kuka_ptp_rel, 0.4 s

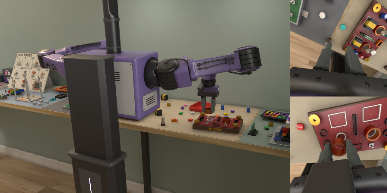R joints 117 66 53 123 -61 -89 70, 420 -265 86, 0 0 -100, 15 -99 0, 34. L joints 100 80 89 130 -42 -119 -71, 384 289 183, 0 0 -100, 32 -95 0, 32. Torso joints 721. Base. Camera -993 -823 600, 80 53 -28, 53 -84 -5

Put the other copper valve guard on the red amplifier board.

R: PTP_REL {A1 -0.93, A2 -0.45, A3 -0.89, A4 -0.39, A5 -1.72, A6 1.93, A7 -0.55}
R: GRIP(23.7)
L: PTP_REL {A1 0.05, A2 -0.05, A3 0.01, A4 0.09, A5 0.06, A6 -0.06, A7 0.17}
